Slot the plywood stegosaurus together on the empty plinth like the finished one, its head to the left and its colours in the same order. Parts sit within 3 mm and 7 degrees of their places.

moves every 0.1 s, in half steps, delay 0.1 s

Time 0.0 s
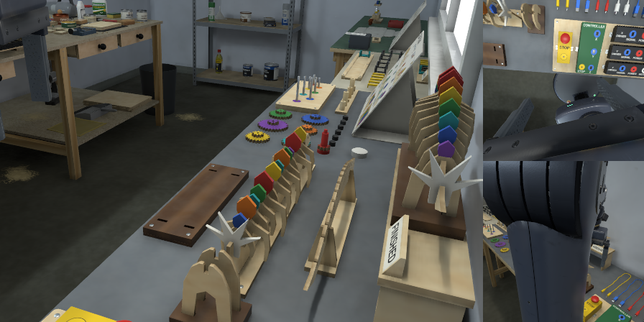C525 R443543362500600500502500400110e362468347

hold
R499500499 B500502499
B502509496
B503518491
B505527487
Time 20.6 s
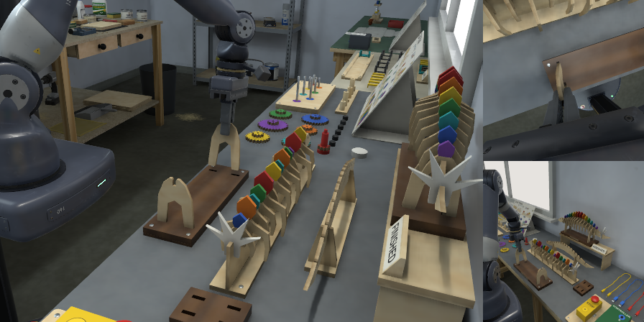C525 R495598493495599485465484408006e442484471

hold
R499498499
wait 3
R500498497
hold
hold
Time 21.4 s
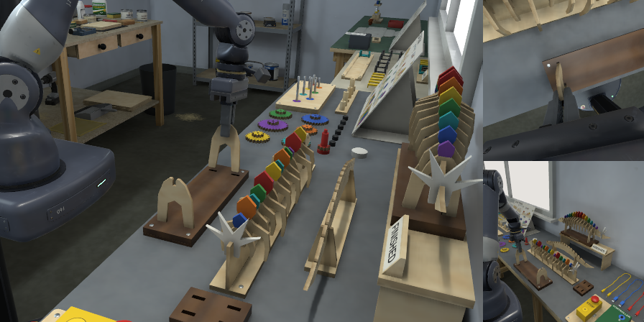C525 R495598493495599485465484408006e443484472

hold
R499502499
R499506499
R499508499
R499508499
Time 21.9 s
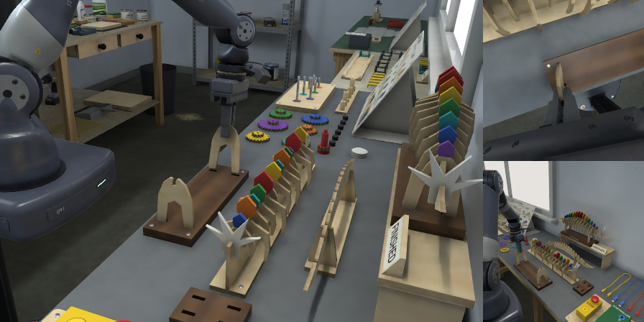C525 R495599493495599485465484408006e443484472

R499508499
R497504500
R499502501
R499502501501500499500
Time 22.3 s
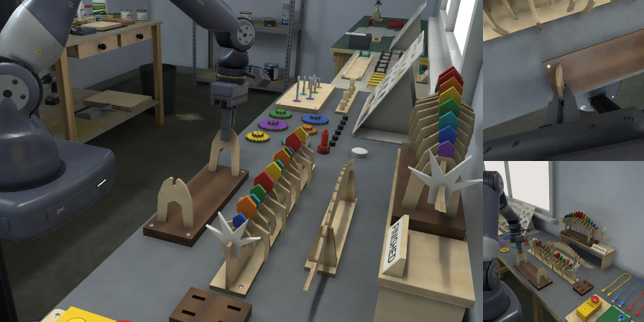C525 R495601493495599485465484408006e444485472

R500502500504500498500
R497504497508500497500
R497504494510500495500
R497502492510500495500
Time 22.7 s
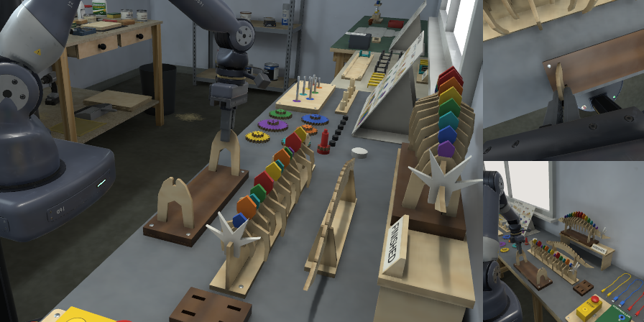C525 R495601493495599487465486407006e444485472

R497502492511500497500
R497504492511500497500
R497504492508500497500
R495504493507500495500
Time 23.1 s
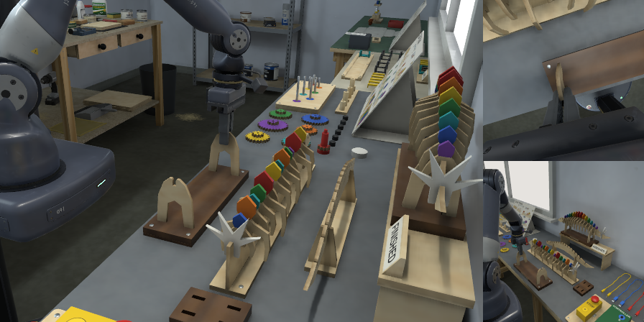C525 R494602491498600495465495406006e443483469

R495504493506500497500
R497502494504500498500
R498502496503500500500
hold
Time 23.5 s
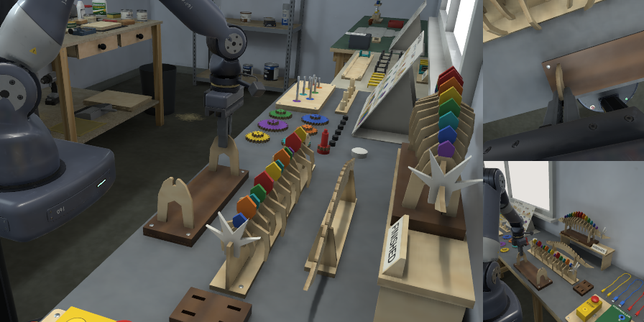C525 R494603490500600499465500406006e442482467

R499500499
hold
R499500499500500500510
R499500499500500500509
hold
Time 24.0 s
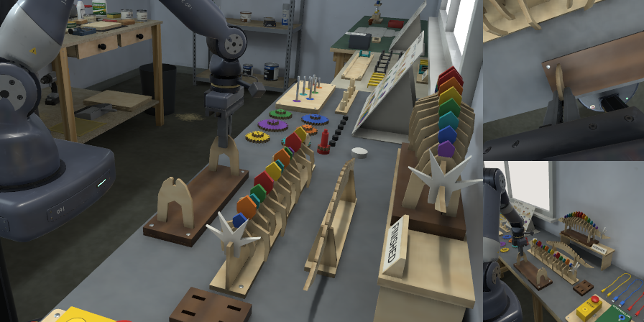C525 R494603490500600500465500406009e442482467

hold
R499486499
R497464497
R497442497
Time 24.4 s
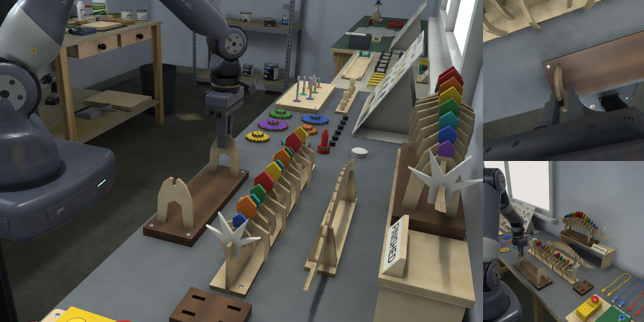C525 R494602490500600500465500406015e442482467

R500424497
R511426488500494500500
R524450473500480500500
R535474462500470500500
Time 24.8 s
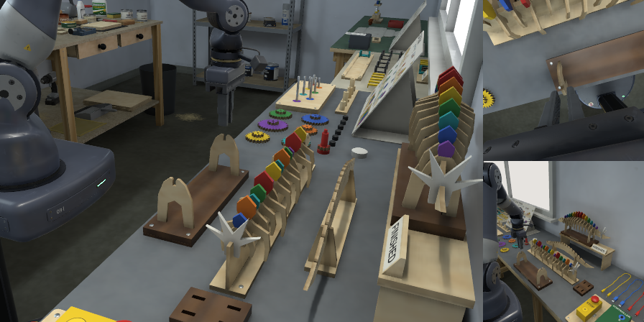C525 R495588489500600500467500406015e434477463

R540490456500466500500
R543498453500464500500
R545500454500462500500
R542500454500462500500
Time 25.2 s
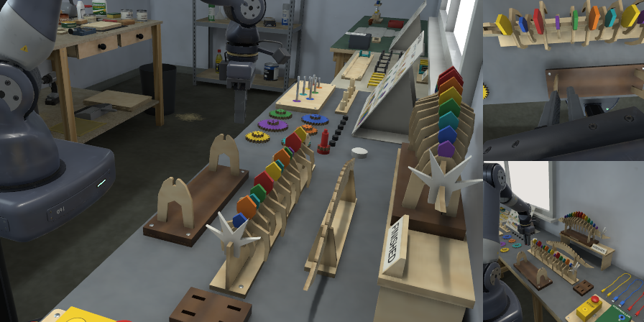C525 R504585481500600500491500400015e437478460

R543498453500462500500
R542498454499464499500
R543500455499462499500
R543500455500462500500
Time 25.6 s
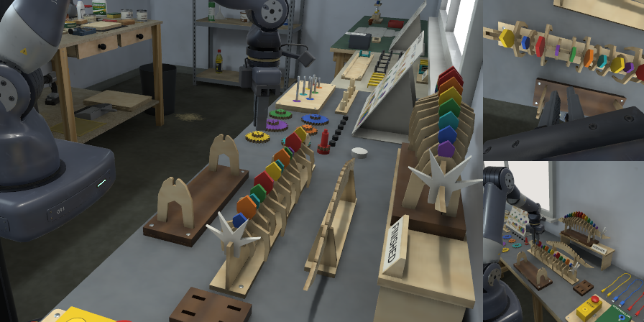C525 R514585471500600500520500402015e443481456

R543498453500462500500
R542498454500462500500
R542500454499464499500
R542500454499464499500
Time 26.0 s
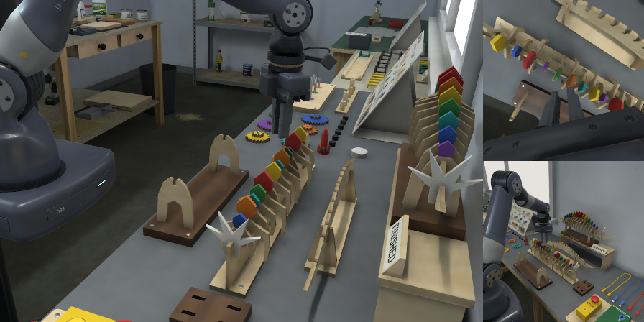C525 R523585461500600500547500412015e450485453

R542500454500462500500
R542498454500462500500
R542498454501464499500
R540498456501464499500
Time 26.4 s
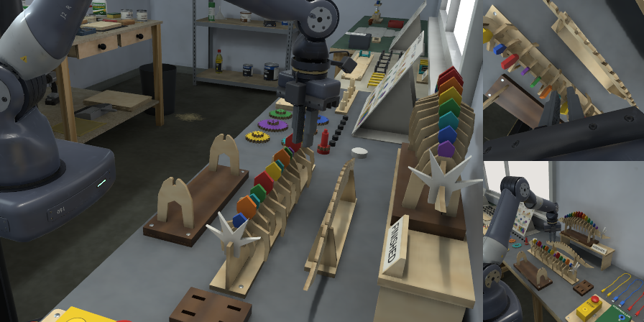C525 R533585451500600500570500429015e457490449

R543500455500462500500
R543500455499462499500
R540500456499464499500
R531504463500472500500
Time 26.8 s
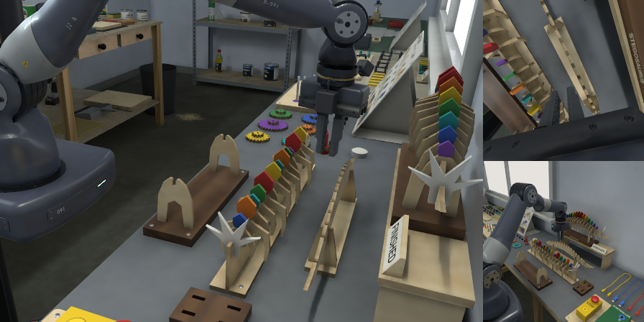C525 R543585441500600500588500452015e464497444

R520516478500484500500
R508516488499494499500
hold
R497500500
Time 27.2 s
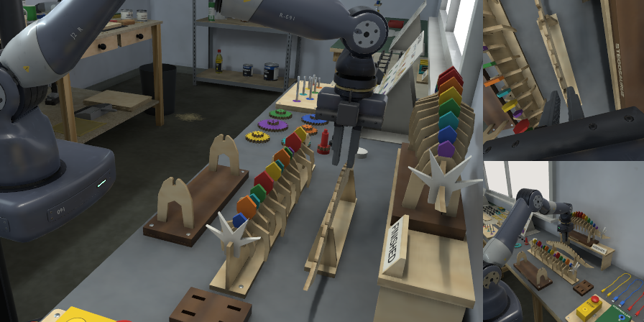C525 R549588436500600500594500465015e469503442

R497500500501500499500
hold
hold
R497496500500500500500
